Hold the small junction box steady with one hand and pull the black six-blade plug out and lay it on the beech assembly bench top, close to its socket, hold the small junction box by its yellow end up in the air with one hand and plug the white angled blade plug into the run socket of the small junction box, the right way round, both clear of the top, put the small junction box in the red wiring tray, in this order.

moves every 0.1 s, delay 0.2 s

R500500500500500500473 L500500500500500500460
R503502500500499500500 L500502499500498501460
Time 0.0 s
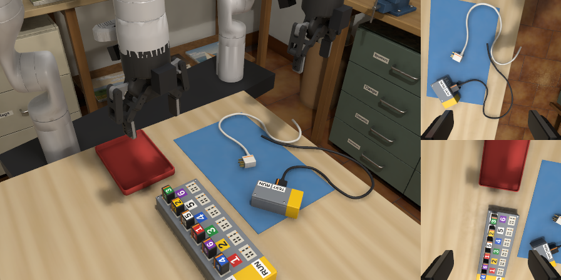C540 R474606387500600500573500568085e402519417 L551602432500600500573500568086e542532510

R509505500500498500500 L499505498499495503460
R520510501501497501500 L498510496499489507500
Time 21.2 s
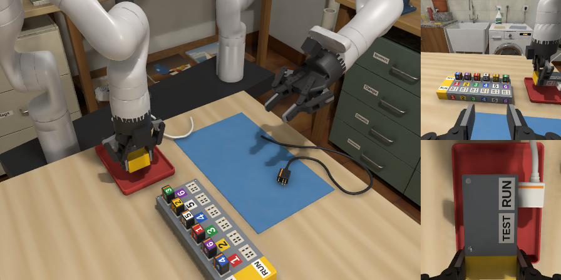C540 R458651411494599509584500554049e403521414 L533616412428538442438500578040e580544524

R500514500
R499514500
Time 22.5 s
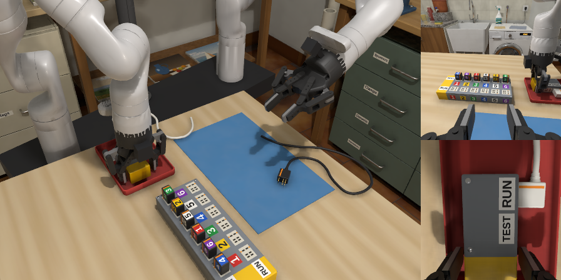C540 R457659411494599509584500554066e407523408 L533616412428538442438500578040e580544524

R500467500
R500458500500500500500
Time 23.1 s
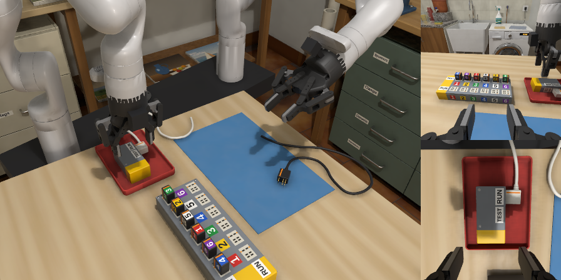C540 R457635411495600508584500554066e397516426 L533616412427538442438500578040e580544524

R500484500
R500493500
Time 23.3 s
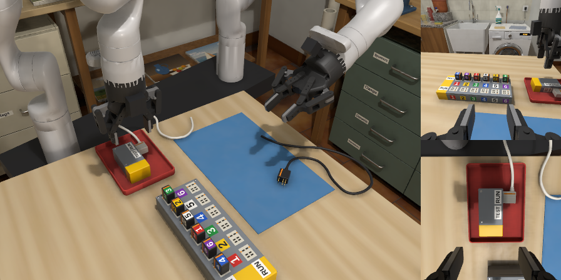C540 R458629411495600508584500554066e396515431 L533616412427538442438500578040e580544524

R500498500
hold
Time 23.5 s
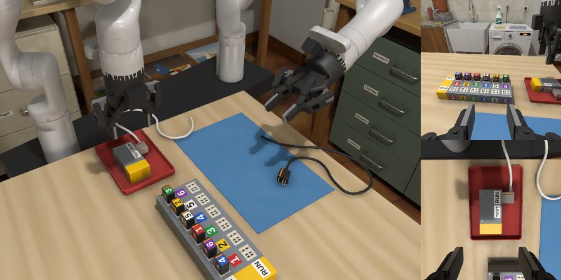C540 R458627411495599508584500554066e395515432 L533616412428538442438500578040e580544524

hold
hold
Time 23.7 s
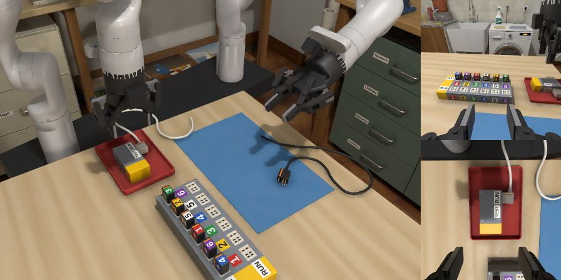C540 R457627411494599509584500554066e395515431 L533616412428538442438500578040e580544524

hold
hold
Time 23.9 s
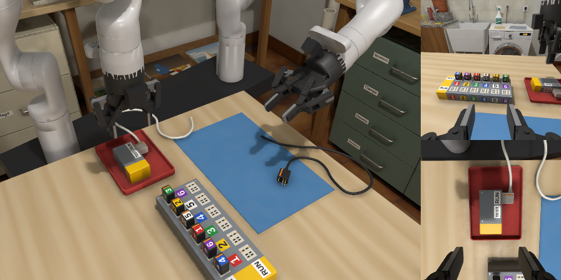C540 R457627411494599509584500554066e395515431 L533616412428538442438500578040e580544524

hold
hold
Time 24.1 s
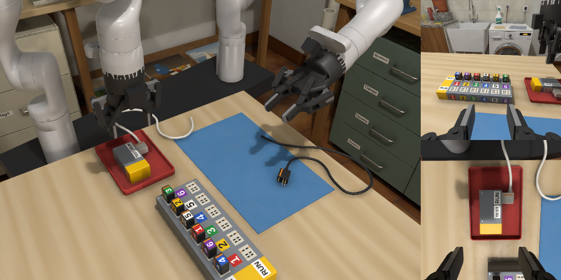C540 R458627411494599509584500554066e396515431 L533616412428538442438500578040e580544524

hold
hold
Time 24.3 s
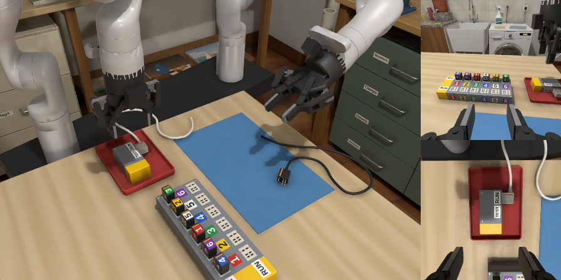C540 R457627411494599509584500554066e396515431 L533616412428538442438500578040e580544524

hold
hold
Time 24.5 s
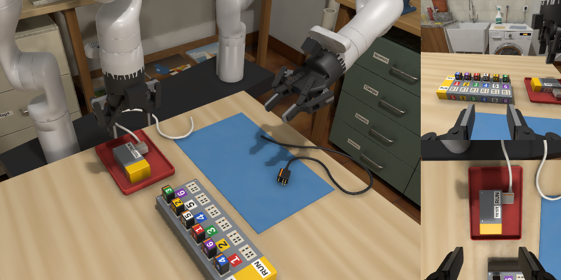C540 R457627411494599509584500554066e396515431 L533616412428538442438500578040e580544524

done
